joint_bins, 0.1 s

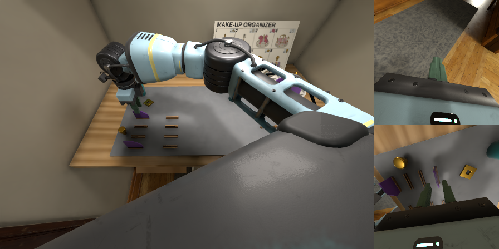R joints 117 1 -95 57 -88 85 -10, 595 9 888, 0 1 -100, 91 -41 0, 28. L joints 30 18 -114 39 -85 45 -155, -161 267 388, -82 0 -57, 0 100 0, 0. Torso joints 397. Base. Head -25 56. Camera 182 -30 1289, 51 -24 -83, -42 -91 0

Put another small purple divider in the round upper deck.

125 127 127 125 126 125 128 65 128 128 128 128 128 128 128 1 128 128 128 128 128 128
